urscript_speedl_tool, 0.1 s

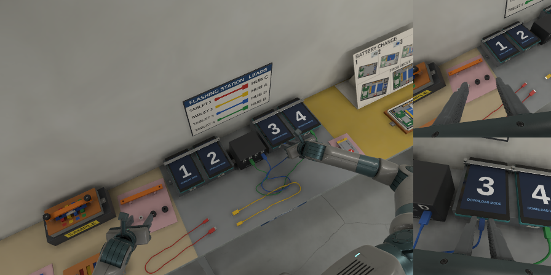R 237 1299 757, -27 76 59, 91 0 42, 24. L -359 1066 346, -3 78 63, 100 0 5, 60. Base. Camera 2179, -10 84 53, 99 11 0

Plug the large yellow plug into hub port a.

speedl(in_tool([-0.001, 0.000, -0.093, 0.02, 0.01, -0.04]), a=5) # right
rq_move(206) # right
speedl(in_tool([0.000, 0.000, 0.000, 0.00, 0.00, 0.00]), a=5) # left
rq_move(135) # left
set_base([0.000, 0.000, 0.00])
